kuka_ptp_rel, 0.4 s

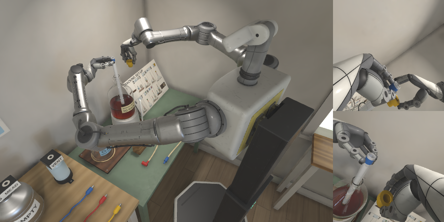R joints 91 30 -69 90 61 -77 65, 732 63 529, 0 0 -100, 97 26 0, 34, tips 14 24 134, 25 74 135, 7 74 136, -11 68 132. L joints 51 50 -27 77 137 -49 25, 746 170 561, -27 -96 1, -96 27 -1, 13, tips 16 -34 134, 25 -64 136, 6 -63 135, -11 -60 132. Torso joints 831. Base. Camera -186 598 1107, 54 -49 -69, -67 -74 0

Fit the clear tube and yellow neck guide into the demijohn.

R: PTP_REL {A1 -0.01, A2 0.04, A3 0.01, A4 0.07, A5 -0.01, A6 -0.01, A7 0.03}
R: GRIP(19.5)
L: PTP_REL {A1 -2.56, A2 -2.63, A3 1.11, A4 -2.28, A5 -0.76, A6 -1.56, A7 -3.76}
L: GRIP(0.2)
